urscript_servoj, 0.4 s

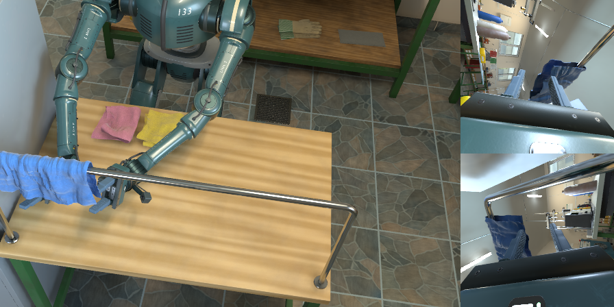R joints 77 4 -119 26 -41 -60 62, 795 -168 1019, 86 -9 50, 50 -5 -87, 50. L joints 68 -3 -80 31 -83 -49 58, 764 12 1026, 85 -15 50, -49 9 86, 49. Torso joints 332. Base. Camera 1434 434 2210, -61 -8 -79, -22 97 7
servoj([1.3526, 0.0657, -2.0790, 0.4580, -0.7203, -1.0476, 1.0801]) # right
rq_move(139) # right
servoj([1.1865, -0.0536, -1.3878, 0.5471, -1.4408, -0.8602, 1.0049]) # left
rq_move(141) # left
set_torso([0.332])
set_base([0.000, 0.000, 0.0000])

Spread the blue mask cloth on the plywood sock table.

servoj([1.3981, 0.0641, -2.0567, 0.4627, -0.7089, -1.0045, 1.0495]) # right
servoj([1.2359, -0.0604, -1.3673, 0.5346, -1.4218, -0.8122, 0.9909]) # left
